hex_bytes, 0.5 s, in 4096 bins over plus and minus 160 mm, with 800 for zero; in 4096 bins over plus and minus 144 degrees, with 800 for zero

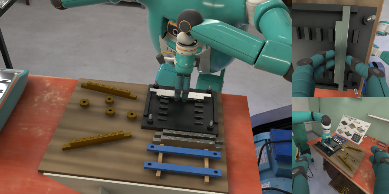R -127 407 1120, 42 32 -85, -83 -23 -50, 126, tips 0 -75 146, 12 74 147, -12 74 147. L 130 674 853, -1 100 -6, 12 6 99, 22, tips 0 19 145, 12 -20 146, -12 -20 147. Base. Camera 725, 2 63 78, 100 -3 0

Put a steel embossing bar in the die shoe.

8008008008008008000008008008008008008008008008007B884E7FA84D804800F26800800800800800800800800800800800800
